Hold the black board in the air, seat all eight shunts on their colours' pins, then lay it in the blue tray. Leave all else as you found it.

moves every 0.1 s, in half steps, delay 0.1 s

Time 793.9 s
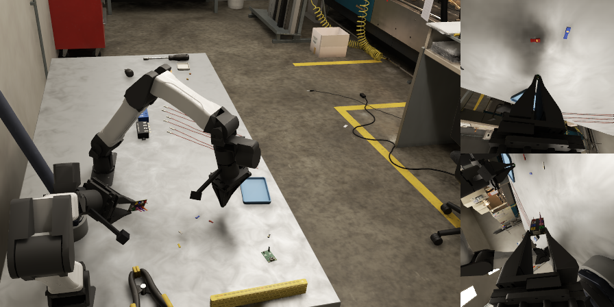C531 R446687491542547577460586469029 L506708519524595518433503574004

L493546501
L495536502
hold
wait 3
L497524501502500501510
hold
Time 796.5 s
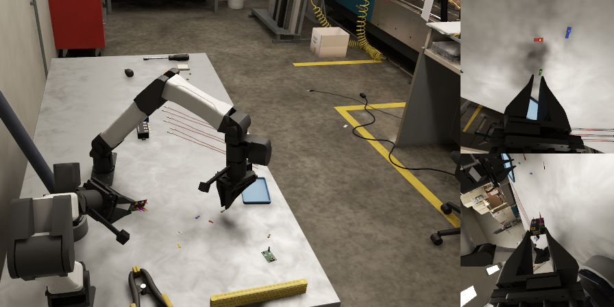C531 R446687491542547577460586469029 L507709519509600503433504574017

L487546503504498506500
L486542502
L489530499
hold
hold
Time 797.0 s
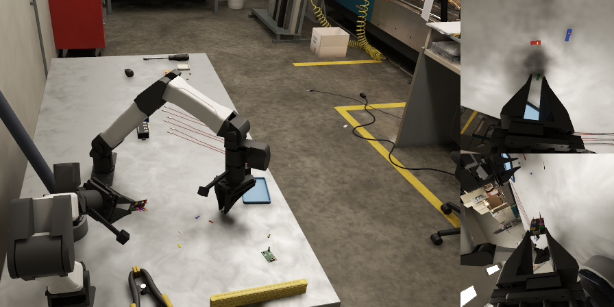C531 R446687491542547577460586469029 L506713519508600504433503574020

hold
hold
hold
hold
L491530500504500506485
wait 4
L496528496501498503497
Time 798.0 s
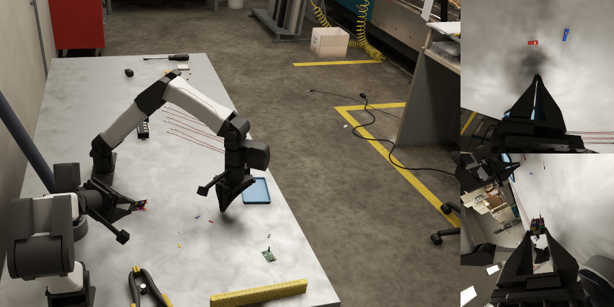C531 R446687491542547577460586469029 L505713520507600504433502574005

hold
hold
L501468489497502496505
L501416480491508491500
L479404465484526492500
L453418447475546492500
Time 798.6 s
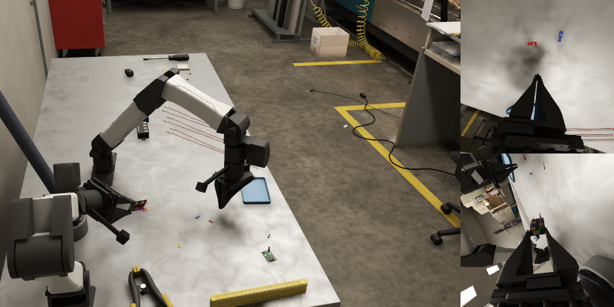C531 R446687491542547577460586469029 L504707518507600503436502576004

L421436425470568494500
L391448410463586497500
L374460399461600498500
L366468397459604497500
L368472401459598497500
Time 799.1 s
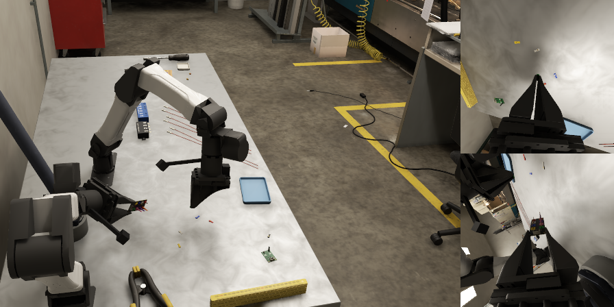C531 R446687491542547577460586469029 L477695496496595469505531595004

L378470412462586496500
L397472433469564496500
L417478456477544497500
L440488486493524505500
L462498508506510510500
